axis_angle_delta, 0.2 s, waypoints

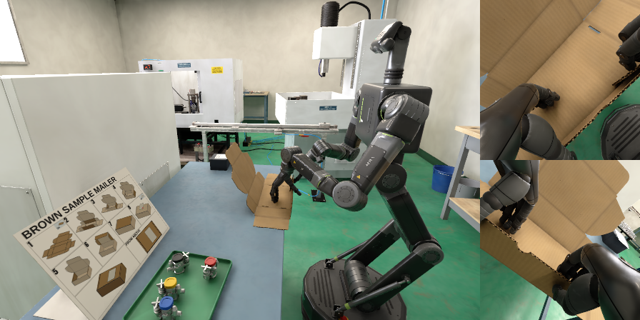R 347 -76 853, 14 0 -99, 99 3 14, 5, tips 15 41 120, 20 60 124, 4 61 123, -12 63 122, -28 65 109. L 374 66 840, -42 3 -91, -88 22 41, 96, tips 15 12 123, 21 -106 124, 4 -103 124, -13 -106 122, -28 -104 102. Base. Camera 385 1133 1409, 18 -92 -34, -98 -19 -2

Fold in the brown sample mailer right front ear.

right position: 0.0 0.2 -0.2; rotation: 0.51 0.53 0.68 0.3; gripper: 0.3; thumb: 0.1 -0.2 0.2; index: 0.0 -0.3 0.0; middle: 0.0 0.0 0.1; ring: 0.0 -0.3 0.0; little: 0.1 -0.3 0.0
left position: -0.3 0.1 -1.3; rotation: -0.06 0.99 -0.13 2.7; thumb: 0.0 0.0 0.1; index: 0.0 0.0 0.0; middle: 0.2 -2.9 -0.7; ring: 0.1 -0.1 0.0; little: 0.0 0.0 0.0
base: 0.0 0.0 0.0
